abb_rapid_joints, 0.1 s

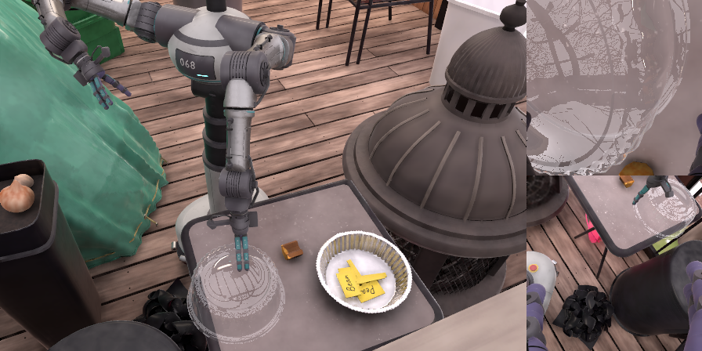R joints 138 53 50 114 -29 -45 10, 315 -88 1004, 8 73 -67, 91 21 34, 83, tips 0 -50 96, 8 49 97, -8 49 97. L joints 112 4 -10 77 2 -16 21, 446 275 776, 30 17 -94, -82 -45 -35, 83, tips 0 57 92, 8 -56 93, -8 -56 93. Torso joints 256. Camera 909 515 1539, -65 -27 -71, -38 92 1
T_ROB_R: MoveAbsJ [137.6,53.5,50.3,114.4,-29.3,-44.9,10.3], vmax, fine, tool0;
T_ROB_R: g_MoveTo 83.2;
T_ROB_R: Set_thumb [0.0,-49.8,96.1];
T_ROB_R: Set_index [7.6,49.0,96.9];
T_ROB_R: Set_middle [-7.6,49.0,96.9];
T_ROB_L: MoveAbsJ [111.6,3.6,-10.5,77.2,2.3,-15.8,20.8], vmax, fine, tool0;
T_ROB_L: g_MoveTo 83.2;
T_ROB_L: Set_thumb [0.0,56.8,91.9];
T_ROB_L: Set_index [7.6,-56.0,92.5];
T_ROB_L: Set_middle [-7.6,-55.7,92.8];
Set_torso [256.5];

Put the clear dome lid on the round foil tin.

T_ROB_L: MoveAbsJ [115.5,0.4,-10.2,88.5,3.3,-9.2,22.2], vmax, fine, tool0;
T_ROB_L: Set_index [7.6,-51.8,94.5];
T_ROB_L: Set_middle [-7.6,-52.7,94.3];
